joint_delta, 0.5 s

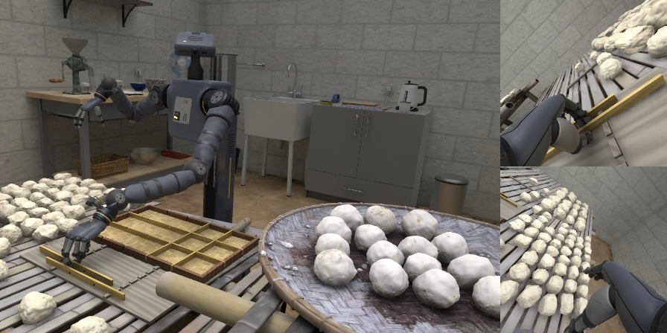R joints -8 65 33 139 68 -94 32, 382 -364 321, 0 0 -100, 100 0 0, 96, tips 15 -12 123, 21 106 124, 4 106 125, -13 107 122, -28 104 102. L joints 39 18 -22 49 0 -34 34, 744 335 31, 28 8 -96, -93 -24 -29, 12, tips 15 -33 124, 24 -60 125, 6 -60 126, -10 -40 66, -22 -39 60. Torso joints 472. Base. Camera 1132 1427 623, -70 -67 -25, -71 71 6

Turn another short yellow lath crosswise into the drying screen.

Rt500500500 L500500500500500500500488t500493500i500509500m500510499r500500500l500500500 B500500500
